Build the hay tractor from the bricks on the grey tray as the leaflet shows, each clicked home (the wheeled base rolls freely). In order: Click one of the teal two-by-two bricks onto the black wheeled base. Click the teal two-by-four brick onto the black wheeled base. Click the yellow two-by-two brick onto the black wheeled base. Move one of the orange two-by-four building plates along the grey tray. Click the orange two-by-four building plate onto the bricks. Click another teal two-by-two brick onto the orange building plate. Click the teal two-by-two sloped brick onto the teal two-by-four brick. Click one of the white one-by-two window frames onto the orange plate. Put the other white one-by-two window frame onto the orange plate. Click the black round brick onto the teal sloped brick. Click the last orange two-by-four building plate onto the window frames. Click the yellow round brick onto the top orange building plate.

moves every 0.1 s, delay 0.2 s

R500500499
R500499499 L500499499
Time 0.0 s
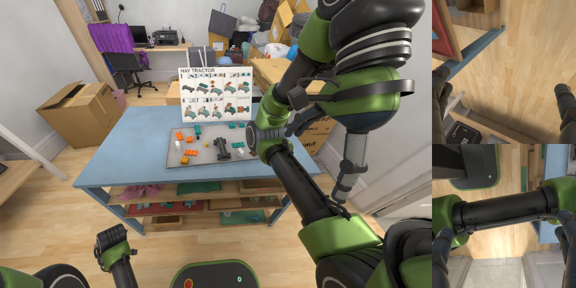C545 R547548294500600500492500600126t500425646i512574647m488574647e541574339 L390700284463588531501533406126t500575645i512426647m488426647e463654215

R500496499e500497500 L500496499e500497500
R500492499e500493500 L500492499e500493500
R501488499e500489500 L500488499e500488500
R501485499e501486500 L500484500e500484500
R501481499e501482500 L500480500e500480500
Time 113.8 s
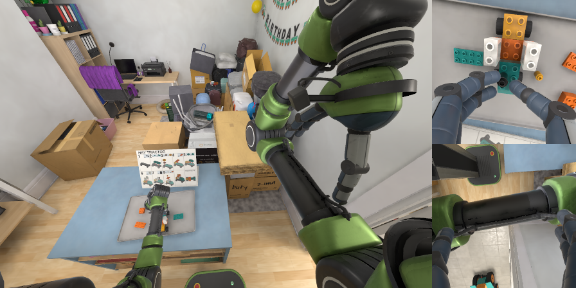C545 R547548294500600500492500600126t500425646i512574647m488574647e541574338 L419722334506600501402506483014t500516645i512486646m488484647e444658251

Lt500501500m500499500
Li500499500
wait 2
Lt500503501i500497501m500497501
Lt500517504i500483504m500484504
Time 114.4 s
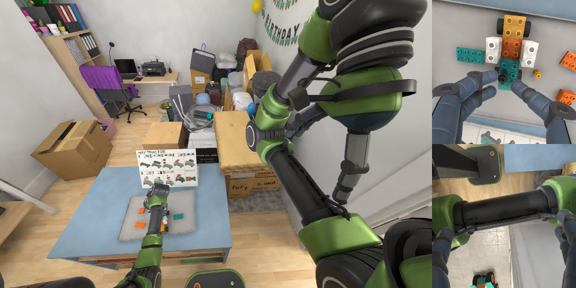C545 R547548294500600500492500600126t500425646i512574647m488574647e541574338 L419720334506600501402506483017t500517646i512484647m488483647e444658251

Lt500535505i500463505m500467504
Lt500546501i500455501m500453500
Lt500541496i500459496m500461497
Lt500526495i500474495m500472495
Li500487496
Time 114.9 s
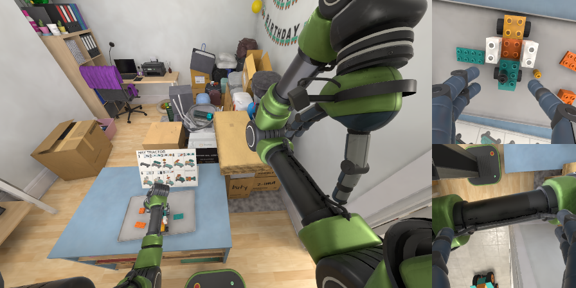C545 R547548294500600500492500600126t500425646i512574647m488574647e541574338 L419720334506600501402506483094t500556650i512445651m488446651e444658251

Li500495498m500494498
hold
L497496498t500492500i500507500m500508500
L491490497500502501500t500488500i500512500m500512500
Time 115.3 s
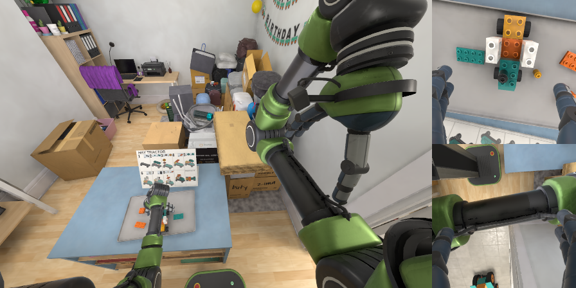C545 R547548294500600500492500600126t500425646i512574647m488574647e541574338 L419720334506600501402506483126t500575646i512427647m488427647e444658251

L480485493500505501500t500490499i500511499m500511499
L466484490500509502500t500491499i500510499m500510499
L455487486500511502500t500490500i500511500m500511500
L448491484500513503500t500489500i500513500m500512500
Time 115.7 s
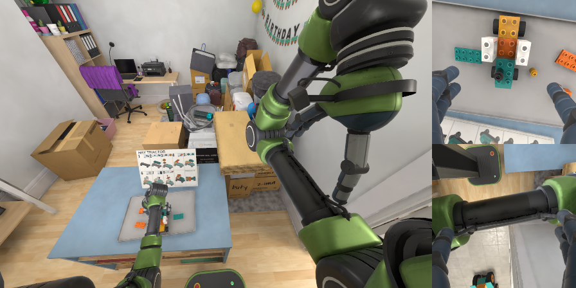C545 R547548294500600500492500600126t500425646i512574647m488574647e541574338 L416718334506600501401506485109t500564646i512438647m488438647e444658250

L445496483500514503500t500489500i500513500m500512500
L445501483500514504500t500489499i500512496m500512496
L449509484501513504500t500489494i500512490m500512491
L455520485501511503500t500488489i500513485m500513485
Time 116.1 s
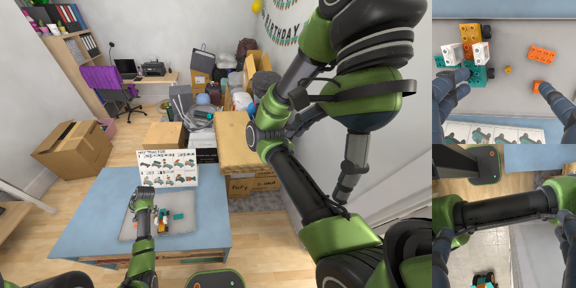C545 R547548294500600500492500600126t500425646i512574647m488574647e541574338 L400715329504600500400504499084t500552646i512451646m488451647e443658247

L467533489501508502500t500488486i500506492m500506492
L481544493t500496499i500500501m500501500
L492548497t500499497i500501497m500502497
L499545499t500499500i500501499m500501499
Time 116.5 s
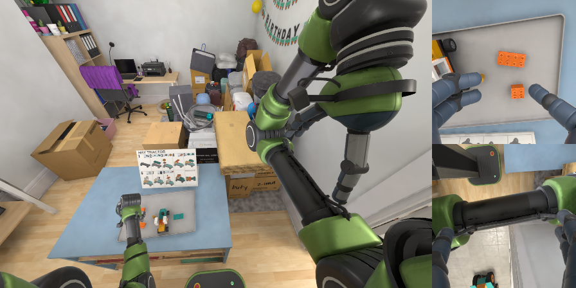C545 R547548294500600500492500600126t500425646i512574647m488574647e541574338 L384722325501600500401501513052t500535634i512467634m488466634e441658246

L501536499t500494496i500504497m500504497
L501526499500500501500t500498496i500501497m500501497
L501516498t500500499i500501499m500500499
L501508499t500497499i500503499m500503499
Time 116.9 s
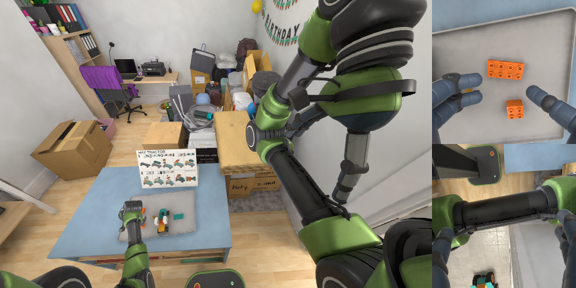C545 R547548294500600500492500600126t500425646i512574647m488574647e541574338 L383736324501600500401501513047t500533633i512468633m488468633e440658248

Lt500500499i500500499m500500499
Lt500496498i500502499m500503499
Lt500501498i500499499m500499499
hold
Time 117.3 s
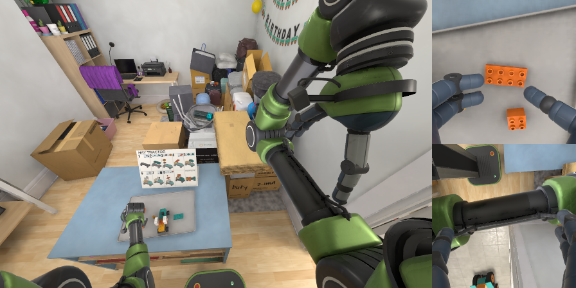C545 R547548294500600500492500600126t500425646i512574647m488574647e541574338 L383740324500600500401500513044t500531632i512470631m488470632e440658249

Lt500502499
Li500499500m500499500
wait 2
L500509499
L500518500
L500522500
L501519500
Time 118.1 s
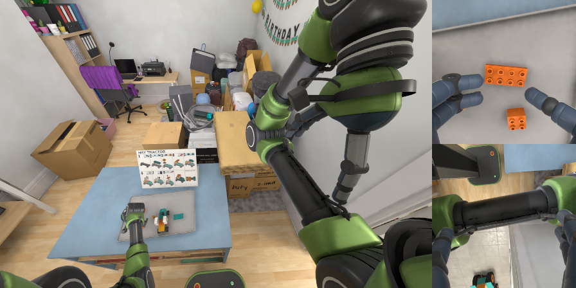C545 R547548294500600500492500600126t500425646i512574647m488574647e541574338 L383740324500600500401500513046t500532629i512469631m488469631e439658249

L501513499
L501508499t500496500i500504500m500504500
Lt500495500i500505500m500505500
L500502499t500495500i500505500m500505500
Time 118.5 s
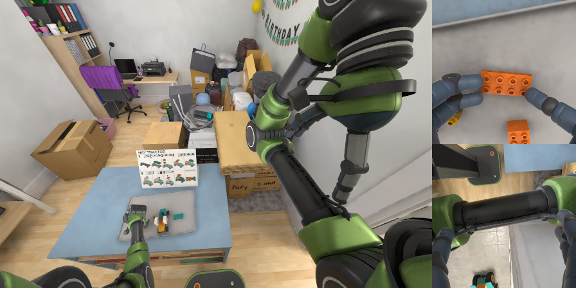C545 R547548294500600500492500600126t500425646i512574647m488574647e541574338 L383747324500600500401500513046t500532629i512469631m488469631e438657252

L500502499t500498499i500501499m500502499
Lt500493497i500504498m500505498
Lt500489495i500507497m500507497
Li500508497m500508497
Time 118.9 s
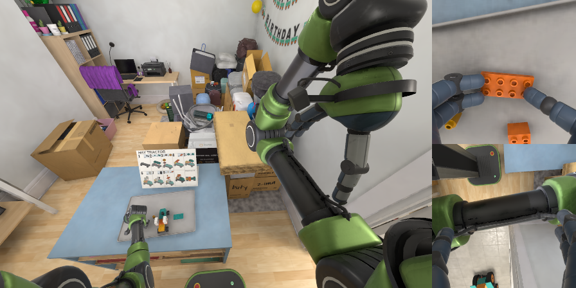C545 R547548294500600500492500600126t500425646i512574647m488574647e541574338 L383748325500600500401500513044t500531630i512470631m488470631e438657253

Lm500509497
hold
L501493499
L501480499
L501459499
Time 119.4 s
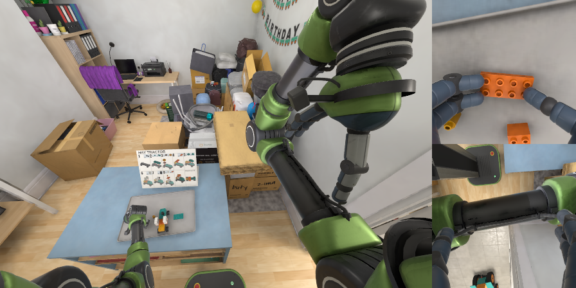C545 R547548294500600500492500600126t500425646i512574647m488574647e541574338 L383748325500600500401500513044t500531629i512470630m488470631e438657253

L502439499
L515432499500497500500
L538438500500492500500
L561453500500486499500
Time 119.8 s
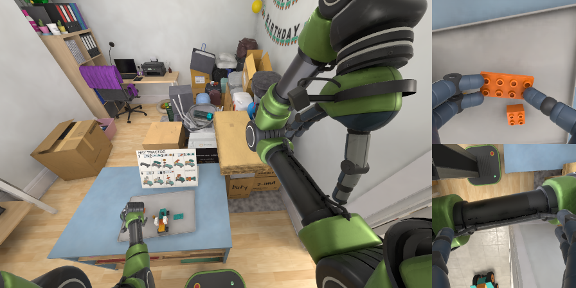C545 R547548294500600500492500600126t500425646i512574647m488574647e541574338 L383735324500600500401500513044t500531629i512470630m488470631e440658248

L575466500499482499500
L576479500499482499500
L569489500499484499500
L554499500499487499500
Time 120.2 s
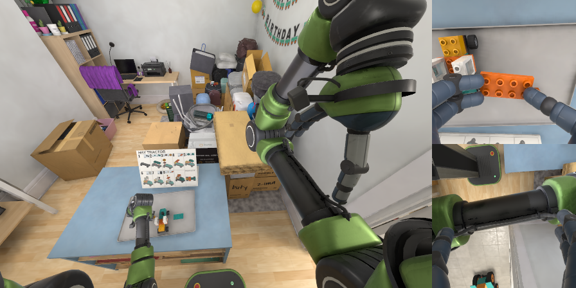C545 R547548294500600500492500600126t500425646i512574647m488574647e541574338 L402719325500600500400500498044t500531629i512470630m488470631e444658243

L537506500499491499500
L522508500500494499500
hold
L505502499
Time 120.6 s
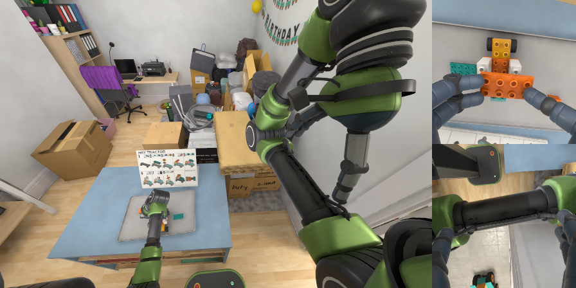C545 R547548294500600500492500600126t500425646i512574647m488574647e541574338 L419719325500600500401500484044t500531629i512470630m488470631e445658242

hold
hold
hold
L500504498499500501500
L500508498
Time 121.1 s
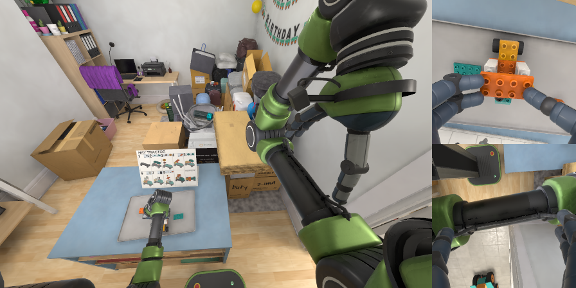C545 R547548294500600500492500600126t500425646i512574647m488574647e541574338 L420720325501600500402501482044t500531629i512470630m488470631e446658242

L500509498
L500506499500500501500
L500503499
L500501499500500500500
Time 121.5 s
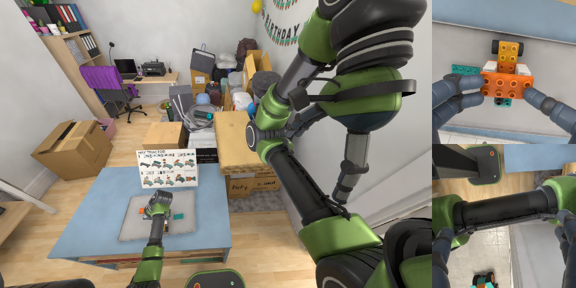C545 R547548294500600500492500600126t500425646i512574647m488574647e541574338 L420722325500600499402500482044t500531629i512470630m488470631e446658243

L500501499
L500501499500500499500
L500502499
L501503499
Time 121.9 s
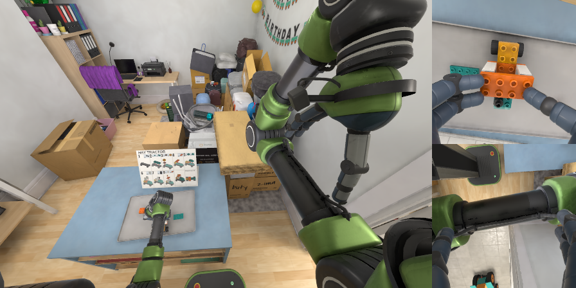C545 R547548294500600500492500600126t500425646i512574647m488574647e541574338 L420723325500600499402500482044t500531629i512470630m488470631e445658243

L501505499500500499500
L500507499
L500511498500500499500
L500513498
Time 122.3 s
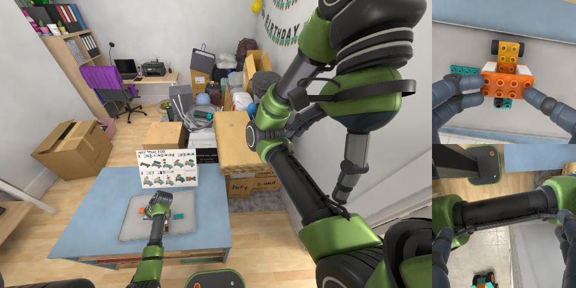C545 R547548294500600500492500600126t500425646i512574647m488574647e541574338 L420723325500600499402500482044t500531629i512470630m488470630e445658243

L501512498
L501511497500500499500
L501510497
hold
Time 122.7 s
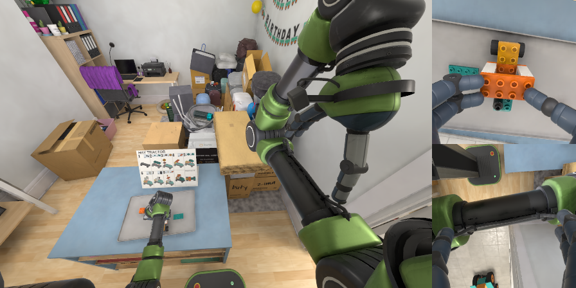C544 R547548294500600500492500600126t500425646i512574647m488574647e541574339 L420725326500600500402500482044t500531628i512470630m488470630e445658244

hold
L501504497499500500500t500494498i500504499m500504499
L501499496499500501500t500500501i500501500m500501500
L501497497499500501500t500501501i500499500m500499500
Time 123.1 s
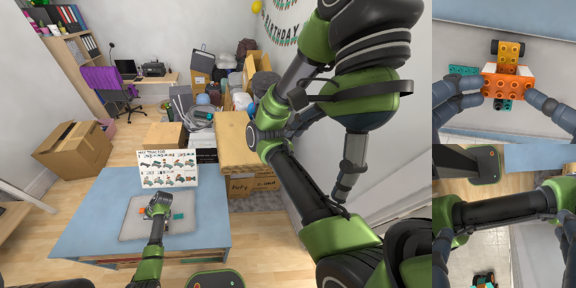C544 R547549294500600500492500600126t500425646i512574647m488574647e541574339 L420725326500600500402500482044t500531628i512470629m488470630e445658244

hold
L501495498
L501493498
L500489498i500499501m500499501
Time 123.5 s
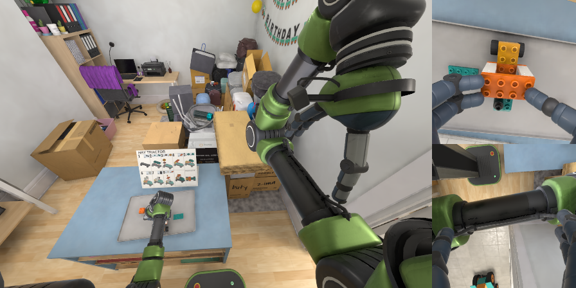C545 R547548294500600500492500600126t500425646i512574647m488574647e541573338 L420724325499600499402499482045t500532629i512470629m488470630e446658243

L500485499
L500483499i500499501m500499501
L500483500m500499500
L500488499i500499500
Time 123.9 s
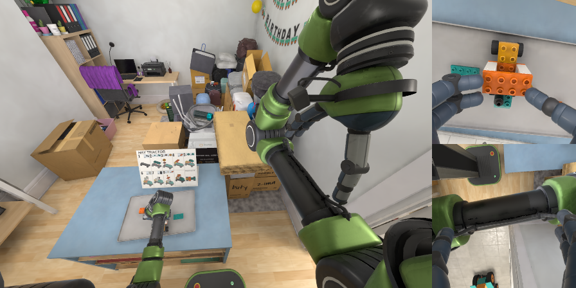C545 R547548294500600500492500600126t500425646i512574647m488574647e541573338 L420721325499600499402499482046t500532629i512469630m488469630e446658242

Lt500501501
hold
hold
hold
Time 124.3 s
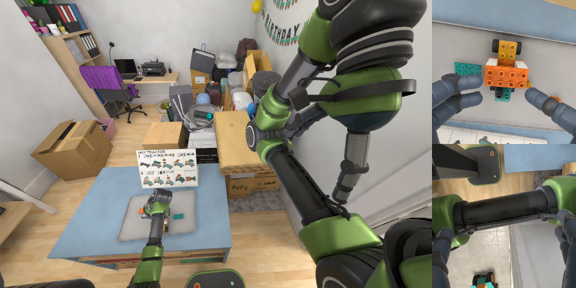C545 R547548294500600500492500600126t500425646i512574647m488574647e541574338 L420717325499600499402499482047t500533629i512468630m488468631e446658242

Lt500502502i500498502m500498502
Lt500511510i500489510m500489510
Lt500526516i500474516m500474516
Lt500534513i500469514m500469514
Lt500529506i500474507m500474507
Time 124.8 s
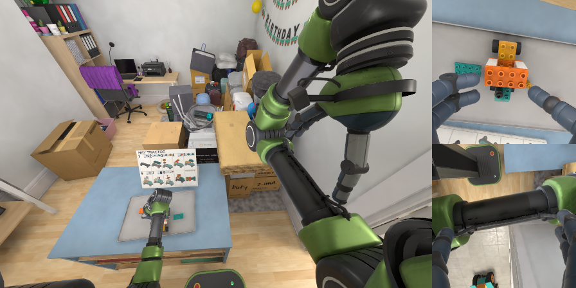C545 R547548294500600500492500600126t500425646i512574647m488574647e541574338 L420717325499600499402499482062t500540636i512461637m488461637e446658242

Lt500516501i500487502
Lt500507499i500491499m500491499
hold
hold
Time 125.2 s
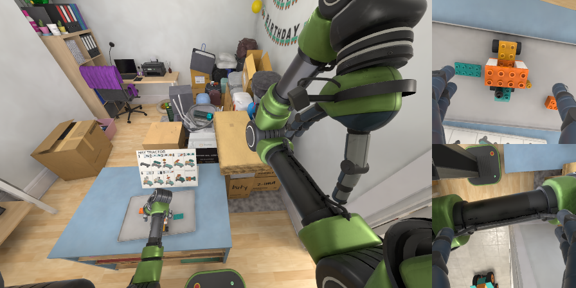C545 R547548294500600500492500600126t500425646i512574647m488574647e541574338 L420717325499600499402499482126t500574646i512429647m488429647e446658242

L498498501500495500500t500492500i500509500m500508500
L495497502500489500500t500488500i500512500m500512500
L490498505500481500500t500488500i500511500m500511500
L486500506500475500500t500489499i500511499m500510499
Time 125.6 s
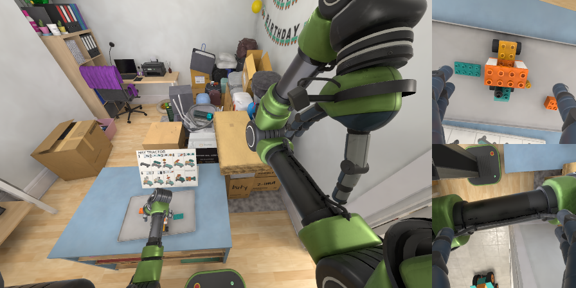C545 R547548294500600500492500600126t500425646i512574647m488574647e541574338 L420717325499600499402499480121t500570646i512432647m488431647e446658242

L484503507500471500500t500489500i500511500m500511500
L483505508500469500500t500488500i500511500m500511500
L483506508502468500500t500488500i500512500m500512500
L483507508504468501500t500488500i500512500m500511500
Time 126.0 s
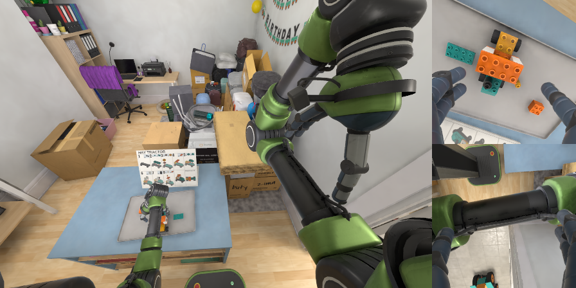C545 R547548294500600500492500600126t500425646i512574647m488574647e541574338 L415718328500600499414499449089t500554646i512448647m488447647e444657251

L484508506507469502500t500488500i500512500m500511500
L485508505510471502500t500488500i500512500m500512500
L485509505511471502500t500488500i500512500m500512500
L485510506510471501500t500488500i500512500m500512500
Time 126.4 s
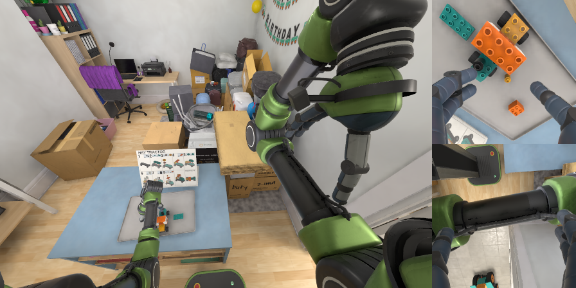C545 R547548294500600500492500600126t500425646i512574647m488574647e541574338 L410720330498600506437503422061t500539646i512462647m488460647e442656257

L484512507508470500500t500488500i500512500m500512500
L484514507506470499500t500488500i500512500m500513500
L485517507503472497500t500498500i500501500m500502500
L487520507499476496500t500493498i500505499m500505499
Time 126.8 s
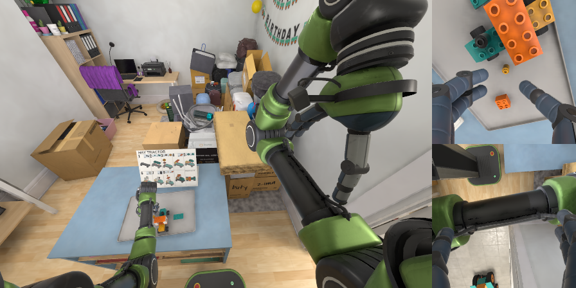C545 R547548294500600500492500600126t500425646i512574647m488574647e541574338 L405724333494599514462510408036t500526646i512474647m488473647e440656259

L491522505493484495500t500499500i500502500m500502500
L495522503489491494500t500493499i500506499m500506499
L498518501489497494500t500499501i500502500m500503500
L500514499492499496500t500497499i500503499m500503499
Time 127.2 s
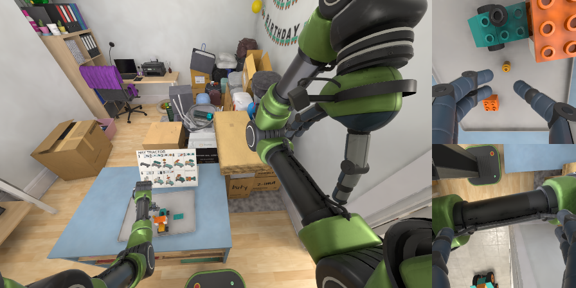C545 R547548294500600500492500600126t500425646i512574647m488574647e541574338 L401731335495599509487509401025t500521645i512479646m488478647e435653266

L501508499495500498500t500492497i500507498m500507498
Lt500498500i500501500m500501500
Lt500495499i500503499m500504499
Lt500505502i500498501m500498501
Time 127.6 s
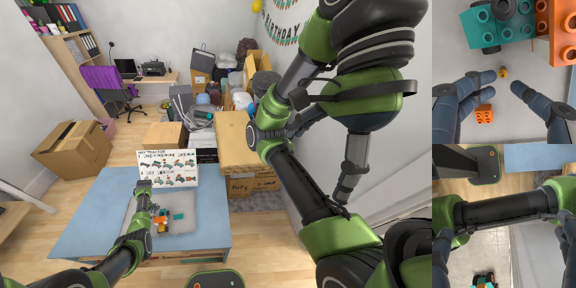C545 R547548294500600500492500600126t500425646i512574647m488574647e541573338 L401736335500600500489500401014t500515643i512484645m488484645e431649276

Li500498501m500498501
L500500499
hold
hold
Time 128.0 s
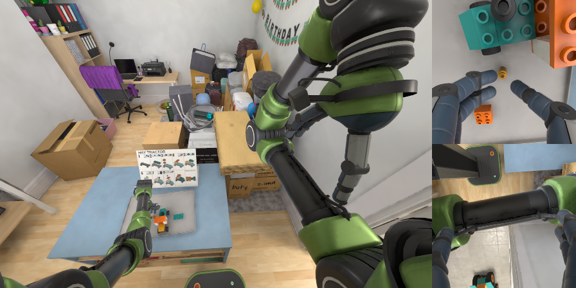C545 R547548294500600500492500600126t500425646i512574647m488574647e541573338 L401736335500600500489500401018t500518645i512483646m488483646e431648277

L501508498
L501517498
L501522499
L500520499t500496500i500503500m500504500
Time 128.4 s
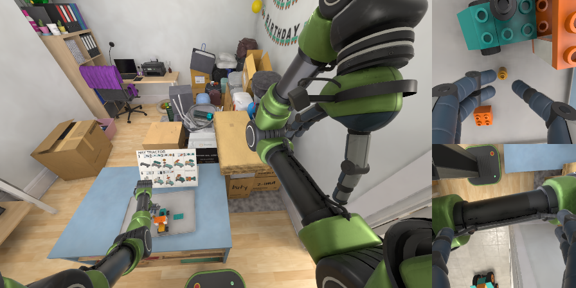C545 R547548294500600500492500600126t500425646i512574647m488574647e541573338 L401738335500600500489500401019t500519645i512482646m488482646e431648278

L500513500i500504500
L501507499t500495500i500504500m500505500
L501502499t500495500i500504500m500505500
Lt500495500i500504500m500505500
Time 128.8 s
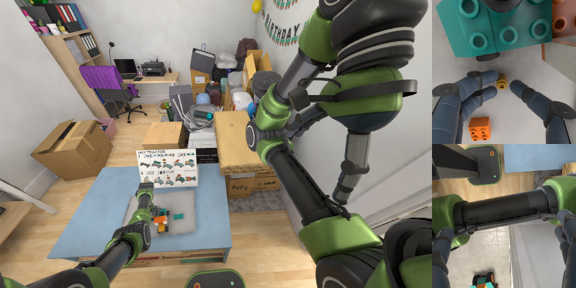C545 R547548294500600500492500600126t500425646i512574647m488574647e541573338 L401744335500600500489500401012t500515645i512485646m488486646e429645282

Lt500495500i500504500m500505500
Lt500499500i500501500m500501500
Lt500495497i500504498m500504498
Lt500490495i500507497m500508496
L500493499t500487494i500510496m500510496
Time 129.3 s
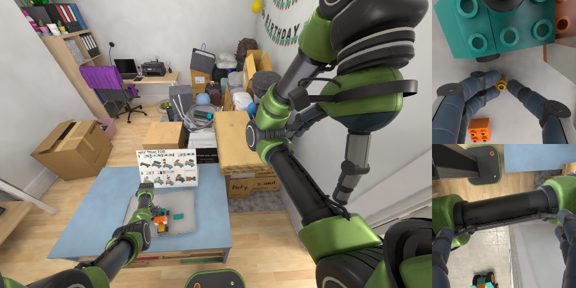C545 R547548294500600500492500600126t500425646i512574647m488574647e541573338 L401744335500600500489500401007t500512646i512487647m488488647e429645282

L500481499501500500500t500489495
L500469498505500502500m500510496
L501460498511500505500
L502455496516500507500
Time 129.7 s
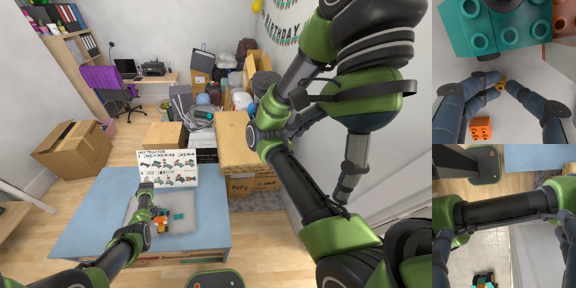C545 R547548294500600500492500600126t500425646i512574647m488574647e541573338 L401742335500600500489500401004t500510644i512489646m488489646e430646280

L503448496521500510500
L503445495523502511500
L508452493516511510500
L514464490505523508500
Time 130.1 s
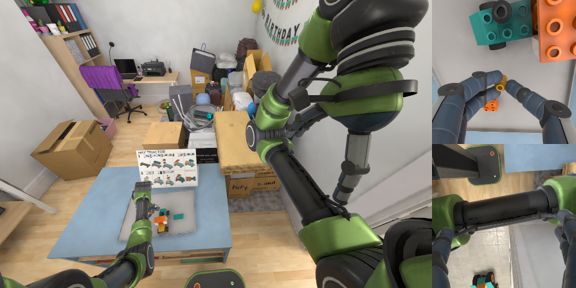C545 R547548294500600500492500600126t500425646i512574647m488574647e541573338 L401729335493599515488514402003t500510644i512490646m488489646e436654264

L518477489494531506500
L520486489488535505500
L520491490485536503500
L520493490483536500500
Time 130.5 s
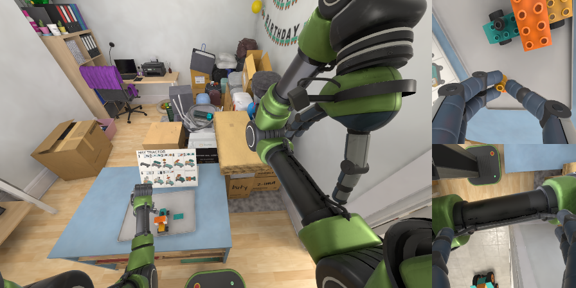C545 R547548294500600500492500600126t500425646i512574647m488574647e541574338 L405715333489596527463521410003t500510644i512490646m488489646e442658251

L519495489482536498500t500492497i500506498m500509496
L519496489482536497500t500493497i500505498
L520498488486537498500t500494498i500504498m500508497
L521499487490538499500
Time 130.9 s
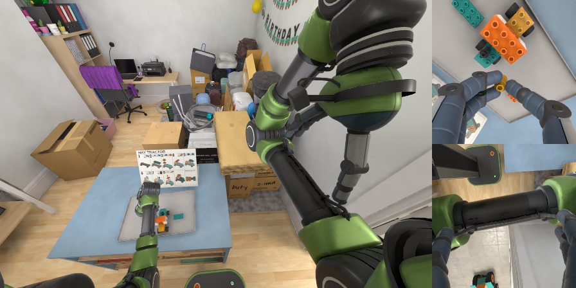C545 R547548294500600500492500600126t500425646i512574647m488574647e541574338 L412713329497599511429505430004t500510644i512490646m488489646e443658250

L520501488495535500500
L517502489498530500500
L513504492500523500500
L509506494500516500500
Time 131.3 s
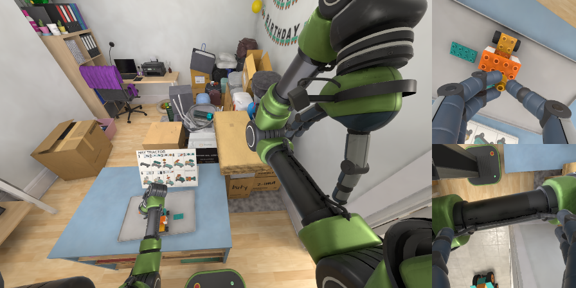C545 R547548294500600500492500600126t500425646i512574647m488574647e541574338 L417713325500600500408500460004t500510645i512489646m488489646e445658246

L505505496500509500500
hold
hold
Lt500492497i500505498m500509496
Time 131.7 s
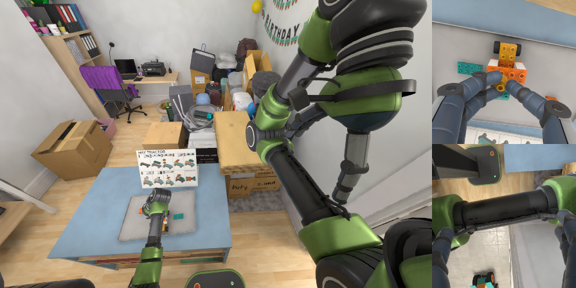C545 R547548294500600500492500600126t500425646i512574647m488574647e541574338 L421715324500600500402500482004t500510645i512489646m488489646e446659241

hold
Li500506498
hold
L500500499t500491496
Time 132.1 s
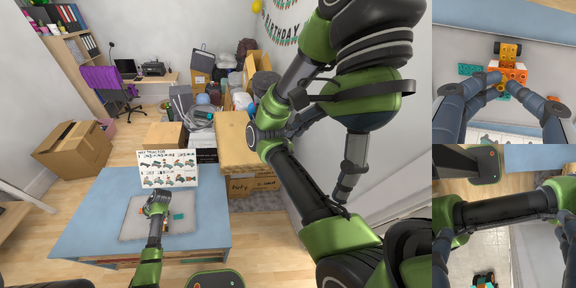C545 R547548294500600500492500600126t500425646i512574647m488574647e541574338 L421715324500600500402500482004t500510645i512489646m488489646e446659240

L499504498501500497500m500510496
L499508497502500494500
L499509497i500507497
L499506498t500491496
L500503499
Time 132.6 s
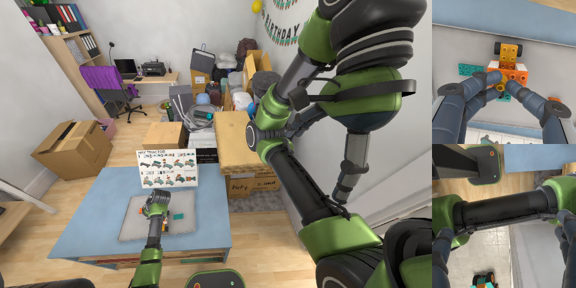C545 R547548294500600500492500600126t500425646i512574647m488574647e541574338 L421716323504600501402504482004t500510644i512489646m488489646e446659239

hold
L500501499
L500501499
L500502499
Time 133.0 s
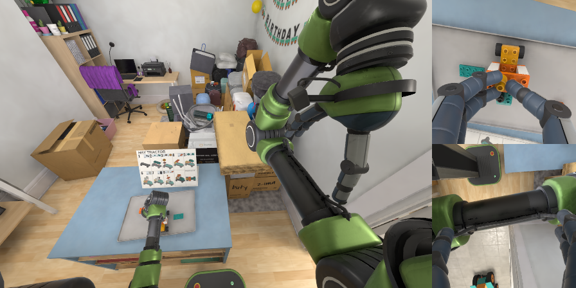C545 R547548294500600500492500600126t500425646i512574647m488574647e541574338 L421718323506600501402506482003t500510644i512489646m488489646e446659240

L500503499
L500504499
L500506499
L500506499
